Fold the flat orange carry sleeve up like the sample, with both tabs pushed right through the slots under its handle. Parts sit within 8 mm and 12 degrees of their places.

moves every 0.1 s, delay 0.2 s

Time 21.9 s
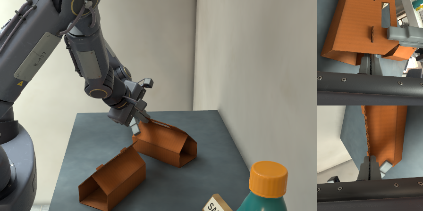C521 R493619533546567558458574448001e462519449 L487631534531546417455430444001e425540592

R494494494 L497495506
R490487489 L495492512
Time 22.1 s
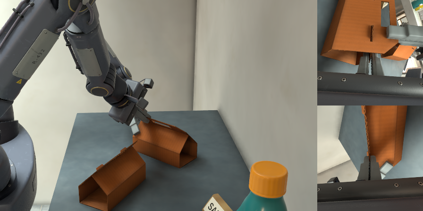C521 R494619533546569556456572446003e460519451 L487631534531546417455430445012e425540592

R485480484 L491487519
R483475481500500500540 L490484525500500500540
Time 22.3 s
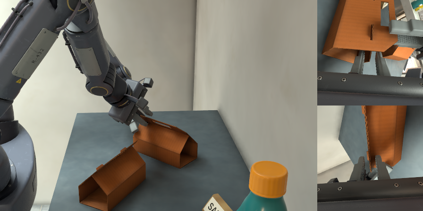C521 R494619533546569556456572446022e459518450 L487631535531545417455430445022e424540592

R483466480500500500540 L489475527500500500540
R486461482499500500534 L490467524500500500534
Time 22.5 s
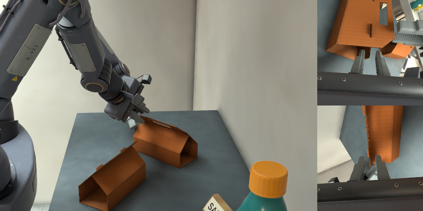C521 R491615530546569555456572446022e455514447 L486628539531545417455430445022e422538593

R489461487 L492466518
R492467492501500500500 L495472511
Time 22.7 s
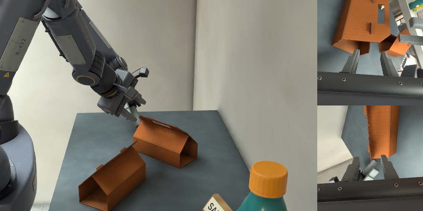C521 R487608525546569555456572446050e447509442 L483624545531545417455430445050e418534593

R496480496 L498482505
R499493498
